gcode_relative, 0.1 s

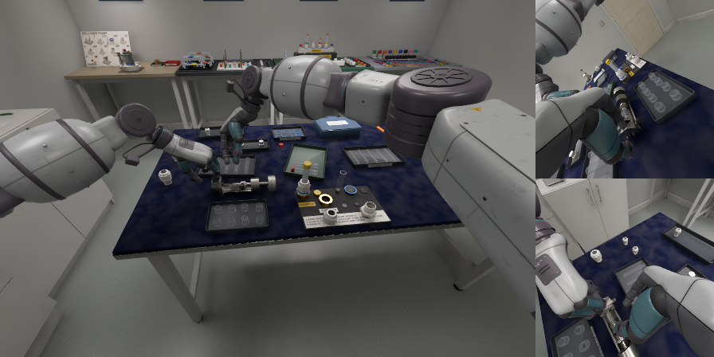R 833 105 105, -64 3 -77, 61 63 -48, 18, tips 21 32 153, 22 87 155, 9 54 92. L 777 185 66, 18 -8 -98, -6 99 -9, 17, tips 21 -31 154, 23 -83 154, 8 -54 93. Base. Head -1 40. Camera 253 -2 505, 76 -2 -65, -2 -100 0

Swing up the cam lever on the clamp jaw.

T1 G91 G1 X-2.8 Y9.2 Z-15.4 A-0.1 B0.4 C0.5 S20.4
T2 G91 G1 X-0.1 Y-0.5 Z-5.6 A0.0 B0.0 C0.0 S17.4
